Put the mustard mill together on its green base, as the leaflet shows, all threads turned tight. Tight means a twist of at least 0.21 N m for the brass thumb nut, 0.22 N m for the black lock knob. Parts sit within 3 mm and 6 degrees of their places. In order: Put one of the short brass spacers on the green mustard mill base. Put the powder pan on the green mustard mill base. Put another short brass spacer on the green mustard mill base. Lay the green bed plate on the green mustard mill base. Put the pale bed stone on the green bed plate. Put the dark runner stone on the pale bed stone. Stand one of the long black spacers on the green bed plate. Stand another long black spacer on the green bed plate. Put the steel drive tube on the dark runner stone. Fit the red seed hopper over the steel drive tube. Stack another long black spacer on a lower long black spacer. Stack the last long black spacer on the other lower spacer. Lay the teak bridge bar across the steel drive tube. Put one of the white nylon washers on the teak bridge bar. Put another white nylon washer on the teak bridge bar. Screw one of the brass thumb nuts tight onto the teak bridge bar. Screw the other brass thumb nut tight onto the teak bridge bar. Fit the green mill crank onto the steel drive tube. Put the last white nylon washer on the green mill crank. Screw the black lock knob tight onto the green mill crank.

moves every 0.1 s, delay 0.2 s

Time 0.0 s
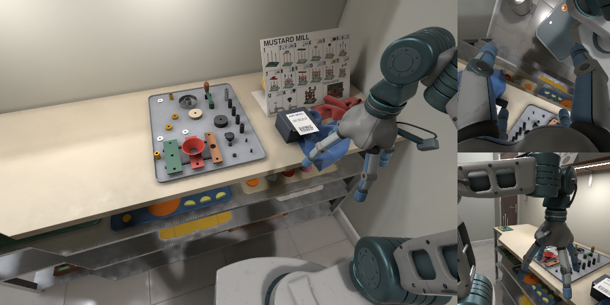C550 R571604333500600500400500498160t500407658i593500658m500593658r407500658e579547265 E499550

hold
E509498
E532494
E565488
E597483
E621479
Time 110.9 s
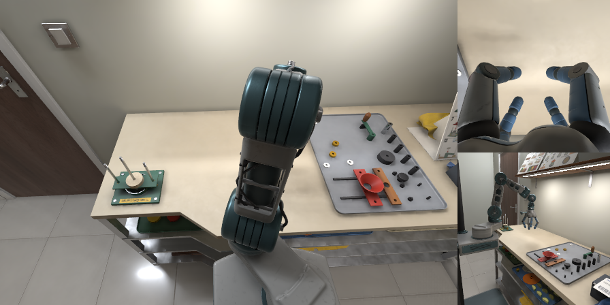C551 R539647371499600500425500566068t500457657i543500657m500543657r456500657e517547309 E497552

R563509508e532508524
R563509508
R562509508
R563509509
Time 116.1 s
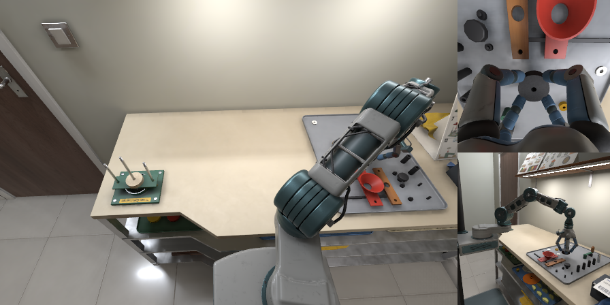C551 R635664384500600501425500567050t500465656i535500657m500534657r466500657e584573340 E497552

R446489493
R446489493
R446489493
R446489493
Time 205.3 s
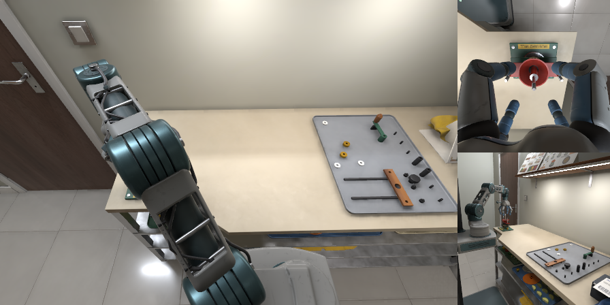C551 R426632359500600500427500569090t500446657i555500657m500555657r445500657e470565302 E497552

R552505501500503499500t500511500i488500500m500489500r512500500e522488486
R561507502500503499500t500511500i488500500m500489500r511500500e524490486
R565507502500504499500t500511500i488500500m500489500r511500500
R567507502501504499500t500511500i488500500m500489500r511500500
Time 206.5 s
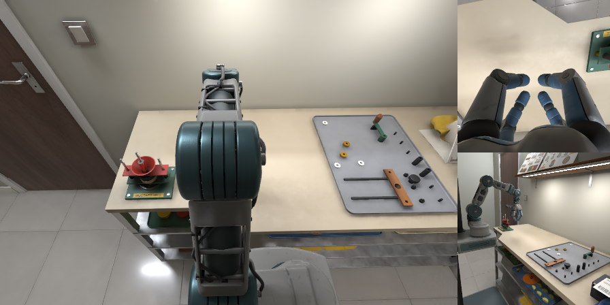C551 R500638362501600502439499579028t500477657i523500657m500524656r477500656e498553291 E497552

R566508503500505499500
R566508502501506499500
R566508502501506499500
R566508502501505499500
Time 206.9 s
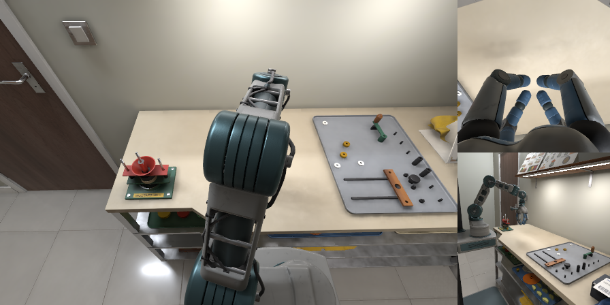C551 R528642363501600502445499583026t500477657i522500657m500522657r478500657e507553296 E497552

R567508502501506499500e529511519
R567508502501506499500e532514520
R566508501501505499500
R566508502501505499500
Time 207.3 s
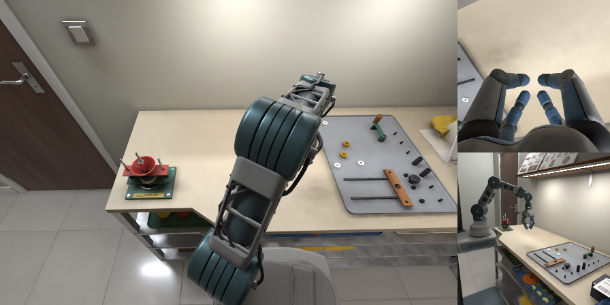C551 R557645364502600503452498588028t500476657i523500658m500523657r477500657e519556304 E497552

R566508502501506499500
R566508502501506499500
R566508502501505499500e543522520
R566508503501505499500
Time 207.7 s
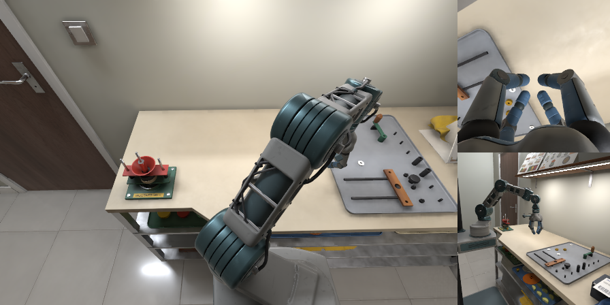C551 R586649365503600504459497591028t500476657i523500658m500523657r477500658e534562314 E497552

R566508502502505499500
R567508502502505499500
R567508502502505499500
R566508502501505500500
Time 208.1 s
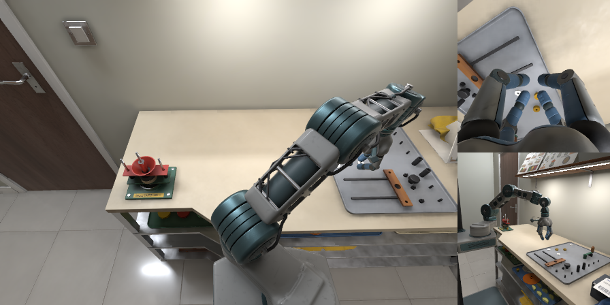C551 R615652366503600505466497594028t500476657i523500658m500523657r477500658e554572323 E497552

R566508503501505500500e556526512
R567508503502505499500e557528508
R566508502502504499500
R566508502502504499500
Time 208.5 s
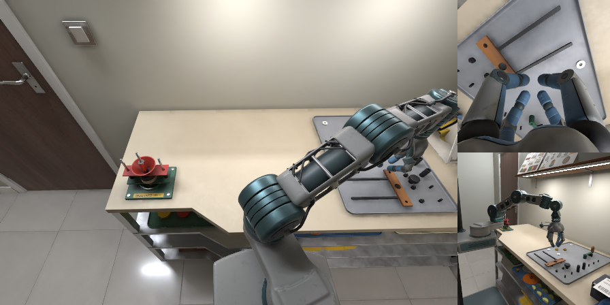C551 R643656366503600505473496596028t500476657i523500658m500523657r477500658e578582330 E497552

R565508503502504499500
R555507503501503499500
R544505503501503499500e547519492
R535505503e542517489
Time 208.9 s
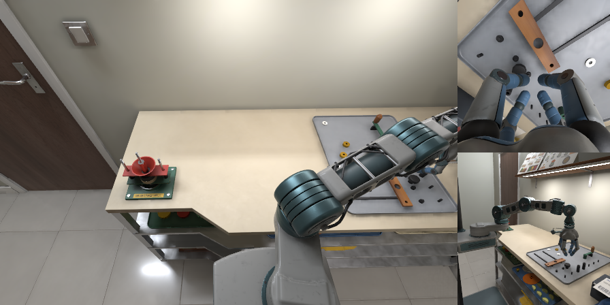C551 R672659367504600506479495598028t500476657i523500658m500523657r477500658e605593331 E497552

R528509502502501499500e534516486
R519510502e525511487
R508506503
hold
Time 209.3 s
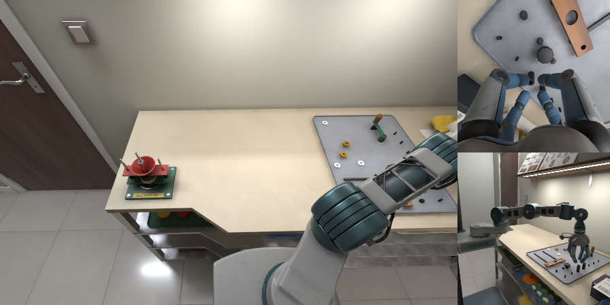C551 R688662368505600506482495598028t500476657i523500658m500523657r477500658e623601327 E497552

hold
hold
hold
R499508500500496500500
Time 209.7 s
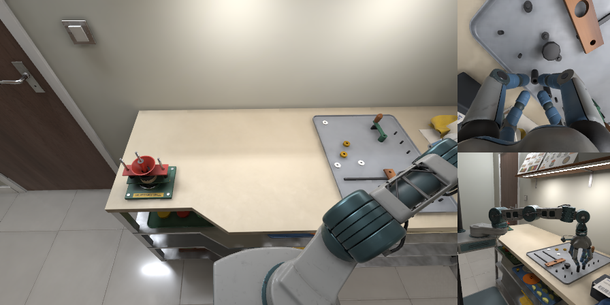C551 R690663368505600507482494598028t500476657i523500658m500523657r477500658e627602325 E497552

R498515501500492500500
R499517501500494500500
R500514500
R500508500
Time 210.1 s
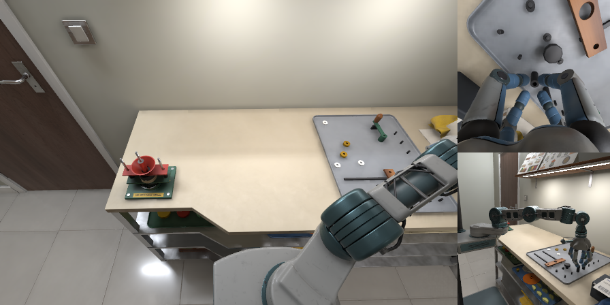C551 R690666368505600508476494597028t500476657i523500658m500523657r477500658e626603325 E497552

R500503501
hold
Rt500504500i495500500m500495500r505500500
hold
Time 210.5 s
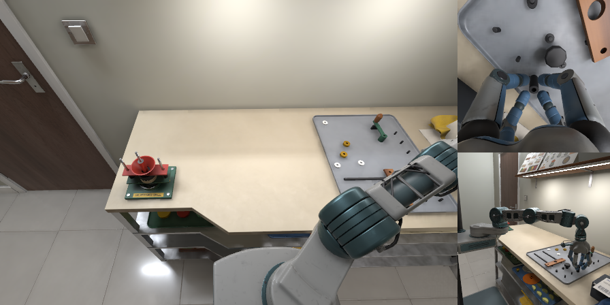C551 R690670368505600508475494597028t500476657i523500658m500523657r477500658e626605326 E497552

Rt500504500i494500500m500495500r505500500
Rt500504500i495500500m500495500r505500500
Rt500504500m500497500
Rt500501499i496500498m500497498r504500498
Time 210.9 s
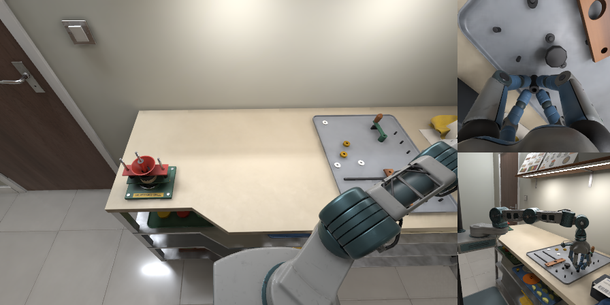C551 R690670368505600508475494597020t500480657i519500658m500519657r481500658e626606326 E497552

Rt500504497i490500495m500491495r510500495
Rt500509495i483500491m500484491r516500491
Rt500510495i482500490m500483491r518500490
Ri482500489
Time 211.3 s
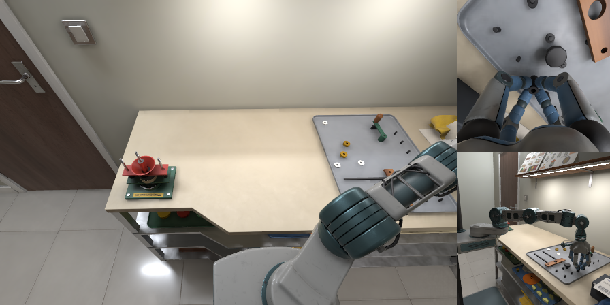C551 R690670368505600508475494597014t500483656i516500657m500516657r484500657e626606326 E497552

hold
R500498500
R500488500
R499477500
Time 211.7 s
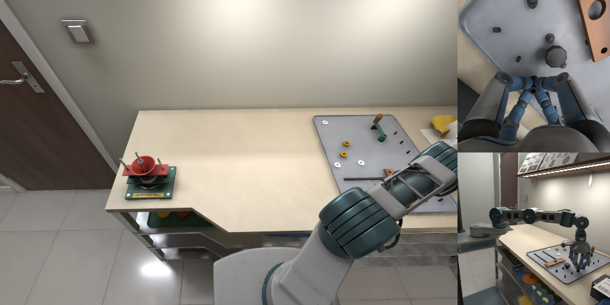C551 R690670368505600508475494597012t500484656i515500657m500515656r485500657e626606326 E497552

R494466499500499500500
R487461499
R476464500500498500500e476464507
R468471499e464464509
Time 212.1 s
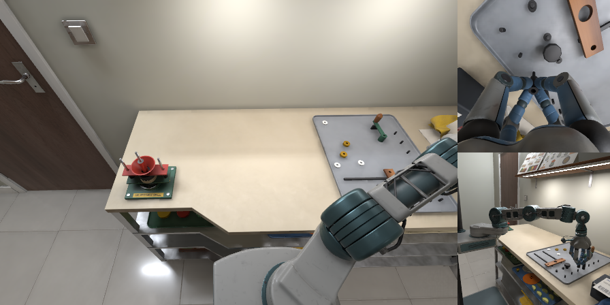C551 R689662368505600508475494597012t500484656i515500657m500514656r485500657e625600325 E497552

R460475499499498500500e456468510
R450478498499497501500
R440480498499496501500
R434484498499497500500
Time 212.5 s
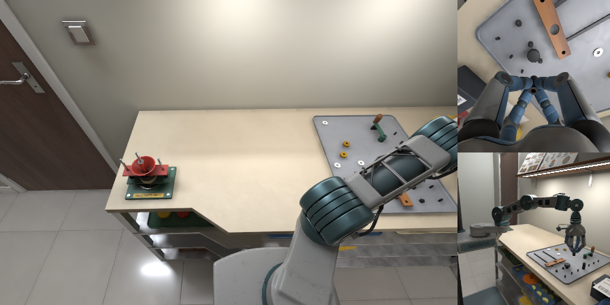C551 R677648368505600508472493596011t500484656i515500657m500514656r485500657e611585328 E497552

R433486498498497500500
R434487497498496501500
R435488497498496501500e441479493
R434488498498496501500
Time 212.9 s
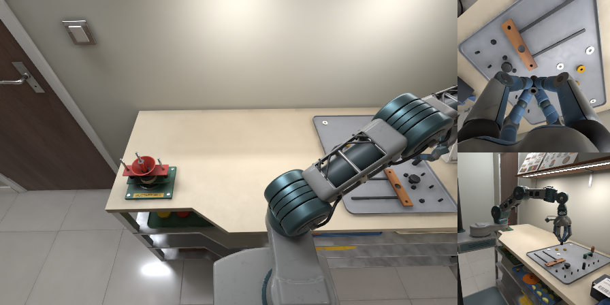C551 R650641367505600508467493594011t500484656i515500657m500514656r485500657e584572328 E497552

R433487498499496501500
R435488498499496501500
R435488498498497501500
R434487498498496500500
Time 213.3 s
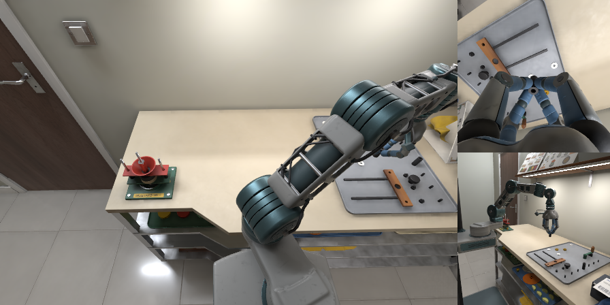C551 R622636366504600508462494592011t500484656i515500657m500514656r485500657e559562323 E497552

R434487498499496500500
R434488498499496501500
R434489499499496501500
R434490499499496501500
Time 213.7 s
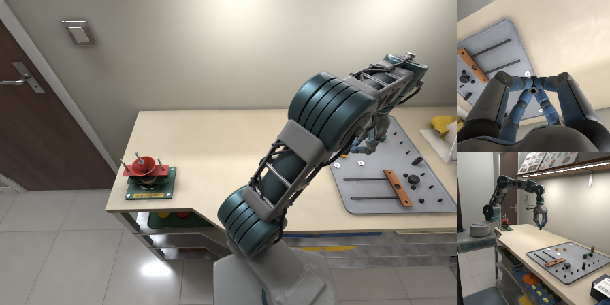C551 R594631365504600507457495590011t500484656i515500657m500514656r485500657e536554315 E497552

R434490498499496501500
R434491498499495501500
R434492498499495501500
R434493498499496501500
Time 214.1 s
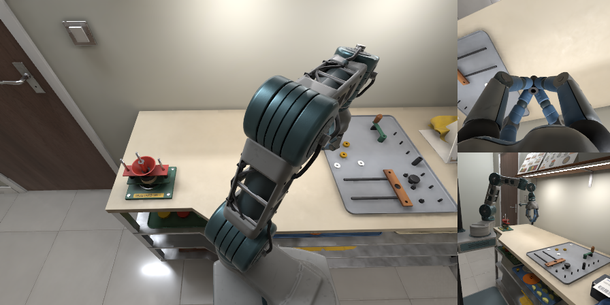C551 R565626364503600507452495587011t500484656i515500657m500514656r485500657e518549304 E497552

R434494498499496501500
R434494499499496501500i483499490
R434495498499496501500i483499490r518499489
R434496498500496500500e485502485
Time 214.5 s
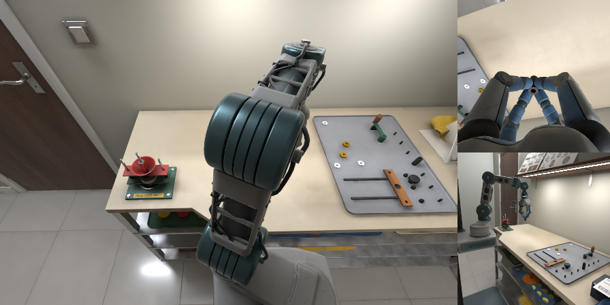C551 R536623363502600506446496584011t500484656i515500657m500514656r485500657e507547293 E497552

R434497498500495501500i482499490r517499490e486504489
R434497498500495501500
R435498499500496501500
R434498499500496501500
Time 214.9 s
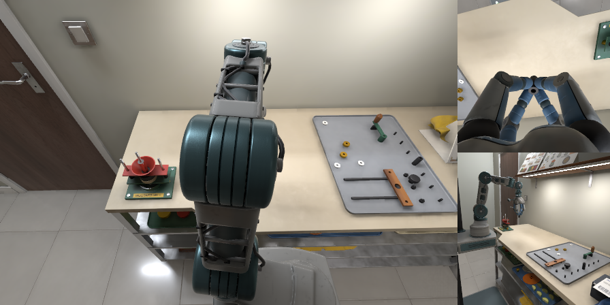C551 R507621362502600506441497581011t500484656i515500657m500514656r485500656e500547287 E497552

R434498498500496501500
R434498498500496501500
R434498499500496501500
R434498499500496501500
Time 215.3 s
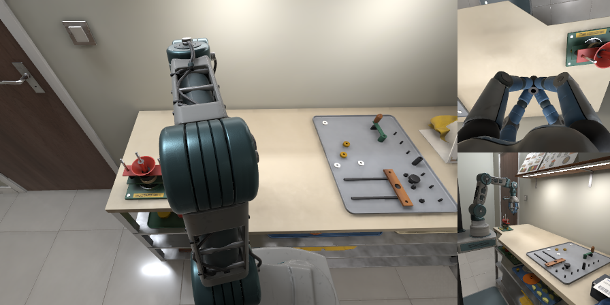C551 R479620361501600506436497577011t500484656i515500657m500514656r485500656e494548287 E497552

R434498499500496501500e472513515
R435498499500497501500e469516517
R437499498500497501500e468517518
R445502499500497501500i482499490r517499490
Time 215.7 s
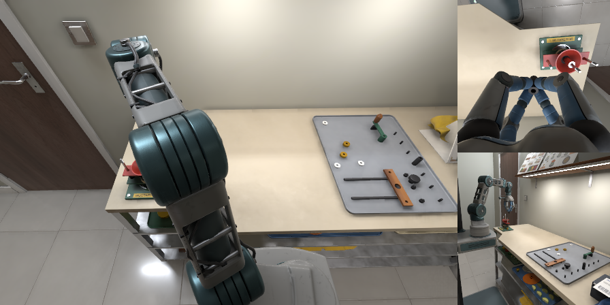C551 R450619360501600505432497573011t500484656i515500657m500514656r485500656e483553293 E497552

R452504500i482499490r517499490
R457506501500498501500i482499490r517499490
R459513501500497501500i482499490r517499490
R465520501i482499490r517499490
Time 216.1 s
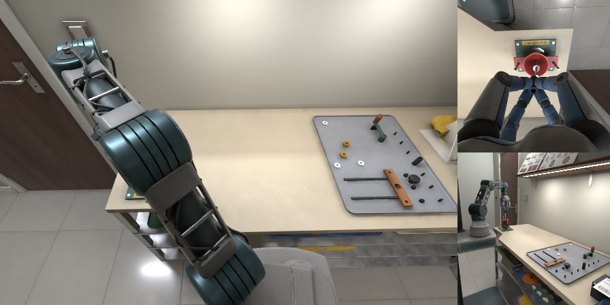C551 R426620359501600505430497571011t500484656i515500657m500514656r485500656e470559301 E497552

R477523500i482499490r517499490e481522501
R490520501i482499490r517499490e488518496
R498510501i482498490r517498491e495510496
Ri482498490r517498491
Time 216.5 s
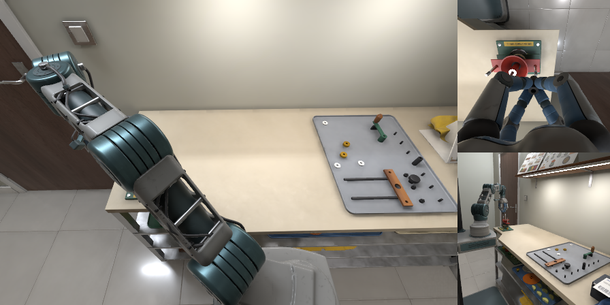C551 R411628358500600504428497569011t500484656i515500657m500514656r485500656e461567305 E497552

R501500501500499500500i482498490r517498490
R500500501i482498490r517498490
Ri482498490r517498490
Ri482498490r517498490
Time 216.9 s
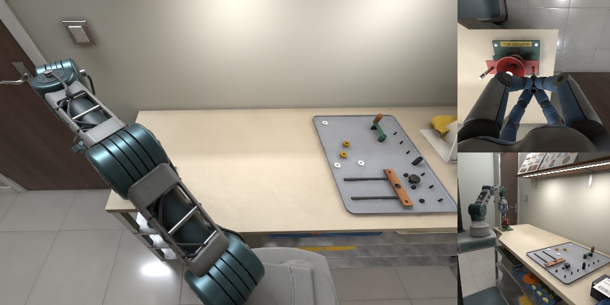C551 R410631358500600504427497569011t500484656i515500657m500514656r485500656e460570304 E497552

R500500500501500500500i482498490r517498490
R499503500502500498500i482498490r517498490
R500505501503500497500i482498490r517498490
R502506501i482498490m501485492r517498490
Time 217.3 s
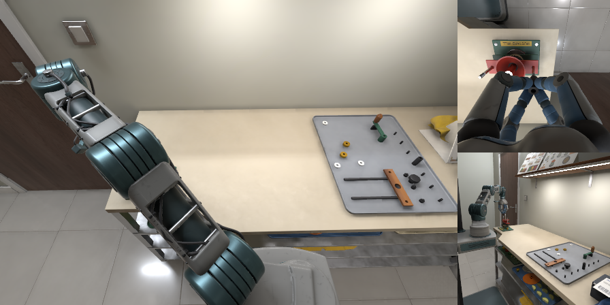C551 R410631359500600505427497568011t500484656i515500657m500514656r485500656e460570304 E497552

R501505499i482498490m501485492r517498491
R500506498i482498490m501485492r517498491
R500507500i482498490m501485492r517498490
Ri482498490m501485492r517498490
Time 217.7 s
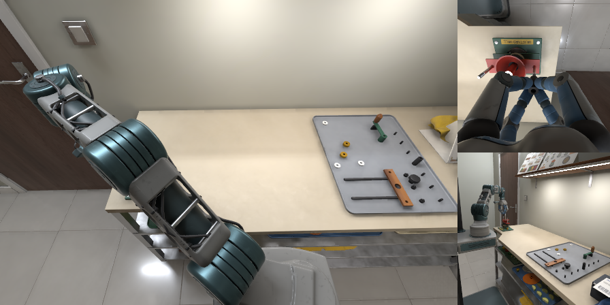C551 R410633359503600508427497568011t500484656i515500657m500514656r485500656e459569305 E497552

Ri482498490m501485492r517498490
Ri482498490m501485492r517498490
Ri482498490m501485492r517498490
R500503500i482498490m501485492r517498491
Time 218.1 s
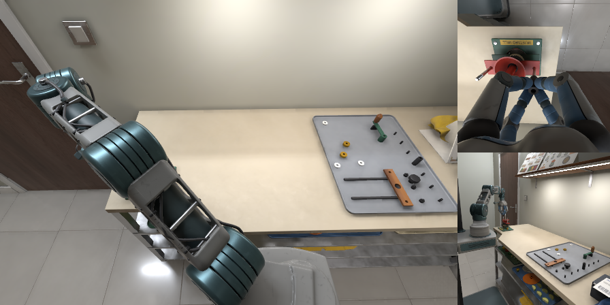C551 R410635359503600508427497568011t500484656i515500657m500514656r485500656e459569304 E497552

R500513500i482498490m501485492r517498491
R501523500i482498490m501485492r517498490
R501528501i482498490m501485492r517498490
R500526500i482498490m501485492r517498490
R500520500i482498490m501485492r517498490
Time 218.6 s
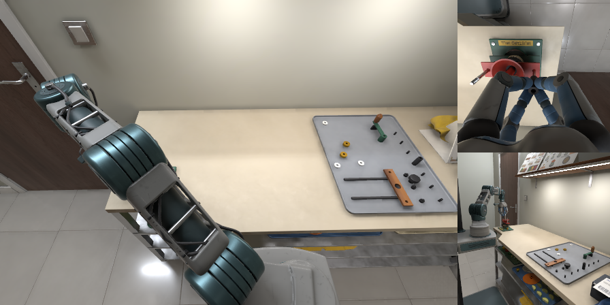C551 R410640359503600507427497568011t500484656i515500657m500514656r485500656e459570304 E497552

R500512500t500505497i489499494m501491495r511499494
Rt500501499i498500499m500498499r502500499
R501501500t500498500i502500500m500502500r498500500
Rt500497500i503500500m500503500r497500500
